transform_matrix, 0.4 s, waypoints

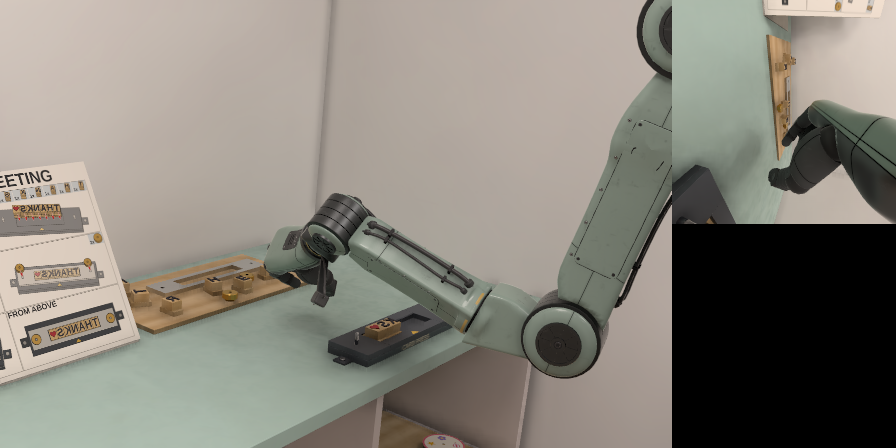R 639 -15 87, 16 -75 -64, 98 22 0, 27, tips 19 24 149, 20 88 150, 8 52 89, -13 48 80. Base. Camera -299 1103 585, 60 -75 -26, -76 -64 8
matrix: -0.141 0.976 0.164 0.639 0.627 0.216 -0.749 -0.015 -0.767 -0.003 -0.642 0.087; gripper: 0.027; thumb: 0.019 0.024 0.149; index: 0.020 0.088 0.150; middle: 0.008 0.052 0.089; ring: -0.013 0.048 0.080
base: 0.000 0.000 0.000

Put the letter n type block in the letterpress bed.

matrix: -0.140 0.976 0.165 0.639 0.627 0.216 -0.748 -0.015 -0.766 -0.002 -0.643 0.086; thumb: 0.019 0.024 0.148; index: 0.019 0.088 0.149
base: 0.044 0.000 -0.001
